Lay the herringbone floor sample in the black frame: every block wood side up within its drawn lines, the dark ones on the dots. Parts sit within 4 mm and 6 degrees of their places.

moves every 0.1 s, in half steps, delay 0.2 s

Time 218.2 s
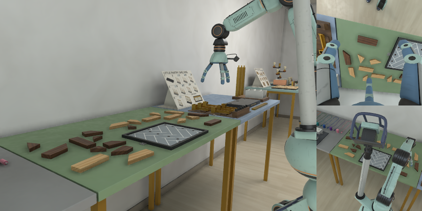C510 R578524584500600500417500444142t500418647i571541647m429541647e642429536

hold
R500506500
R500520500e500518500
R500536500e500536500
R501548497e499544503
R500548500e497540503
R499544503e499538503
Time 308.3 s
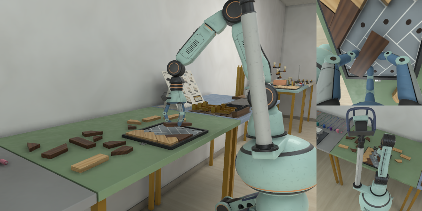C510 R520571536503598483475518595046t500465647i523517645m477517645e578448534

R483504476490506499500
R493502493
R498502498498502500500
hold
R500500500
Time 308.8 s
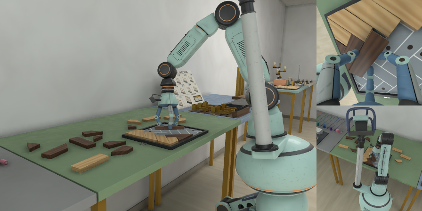C510 R512572524504596473486528595046t500465647i523517645m477517645e571451534

hold
hold
R500502500500498502500
R500506498498498502500
R500508498
R500510498
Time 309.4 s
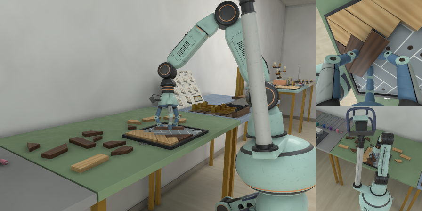C510 R512572524504596472486528595046t500465647i523517645m477517645e571451534

R500512498
R500514500
R500514500
R500512500
R500508500
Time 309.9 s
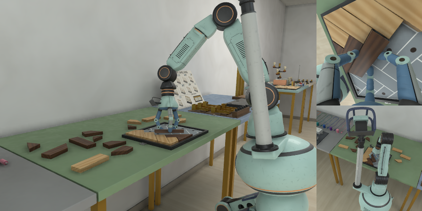C510 R512575523503596471486529595046t500465647i523517645m477517645e569452534

R500504500
R500502500
R500500498
R498500496
R498500496i496494498m504494498
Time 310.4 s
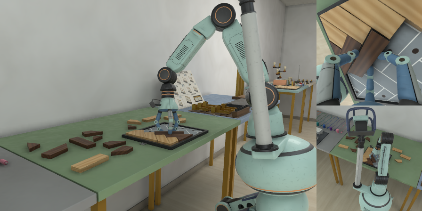C510 R512577523503596471486529595046t500465647i523517645m477517645e567453534

Rt500507498i499496500m501496500
Rt500501499i505499501m495499501
Rt500497500i510502502m490502502
Rt500497500i511502501m490502501
Rt500497500i510502501m490502501
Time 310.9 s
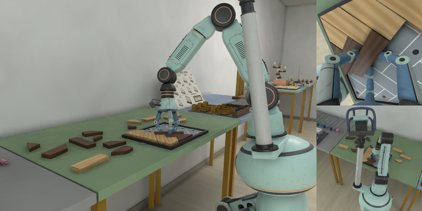C510 R511577523503596472486529595048t500464647i524518645m476518645e567453534

Rt500499500i507501501m492502501
Ri502500500m493502501
hold
R500498500i499500500
R500496498m497503501
Ri499500500m499502501
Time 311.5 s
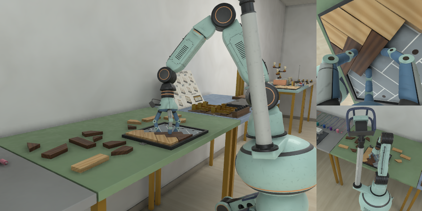C510 R511577523503596472486529595063t500461647i535519646m465519646e567453534

Ri499500500m503500500
hold
R502500500m503499499
hold
hold
R498492500t500496500i503502500m497502500
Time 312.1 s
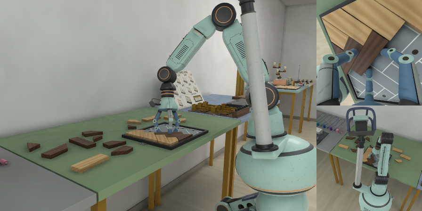C510 R511576522503596471486529595064t500461647i534520647m465520647e568453534

R498482502
R498476502502500502500
R497474506506504501500
R484480520512516499500
R468490538518530496500
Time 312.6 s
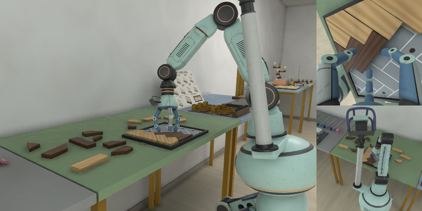C510 R511574523503596472486528595069t500458647i536521647m463521646e570451534

R448498560519544494500
R436500578521558494500
R429500586522564498500
R428500589518566500500
R436502578512558501500
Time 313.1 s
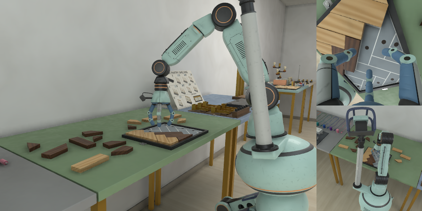C510 R501570536501599487519513597070t500457647i537521647m463522646e567453534

R447504564508548501500
R467502542504530502500
R486502522500514502500
R495502507500506502500
hold
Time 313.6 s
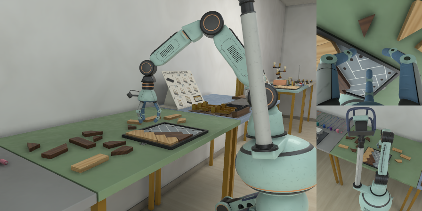C510 R485571555498600497562503579070t500457647i537521647m463522646e557460539

hold
hold
hold
B500502500
B501505500
B501509500
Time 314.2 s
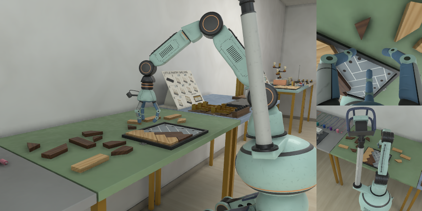C510 R485571556497600498564504577070t500457647i537521647m463522646e557461539

B502513500
B502517500
B503521500
B503523501
B503526501
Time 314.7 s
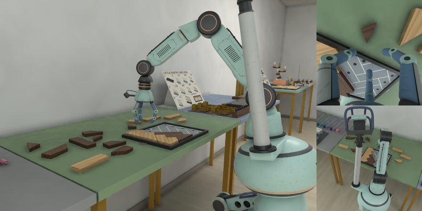C510 R481571552497600497564504577070t500457647i537521647m463522646e553461535

B504529500
B504531500
B504533500
B504535500
B505537501
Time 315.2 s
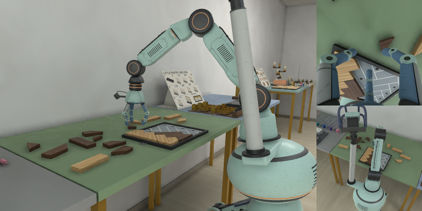C510 R470571541497600498564504577070t500457647i537521647m463522646e542461525

B505538501
B505538500
B505539500
B505539501
B505538501
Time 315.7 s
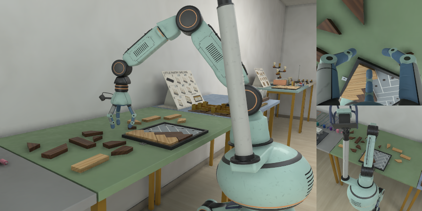C510 R456571526497600498564504577070t500457647i537521647m463522646e528461510

B505537500
B505535500
B504534500
B504531500
B504529501
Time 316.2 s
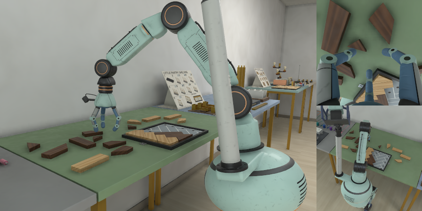C510 R441571511497600498563504577070t500457647i537521647m463522646e513461495

B503527501
B503524500
B503521500
B502518500
B502514500
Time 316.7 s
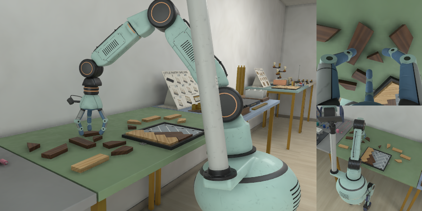C510 R430571500497600498563504577070t500457647i537521647m463522646e502461484

B501510500
B501506500
hold
hold
hold
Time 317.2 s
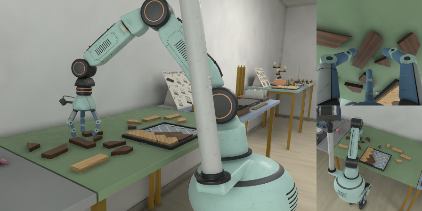C510 R425571495497600498563504577070t500457647i537521647m463522646e497461479

hold
hold
R500504500
R500508500
R500512498
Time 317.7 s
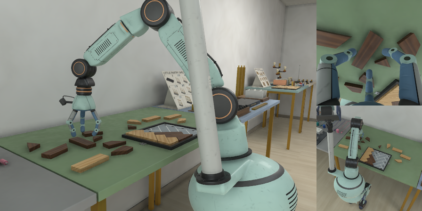C510 R425571495497600498563504577070t500457647i537521647m463522646e497461479

R500512496500500498500
R500512498
R498508498
hold
hold
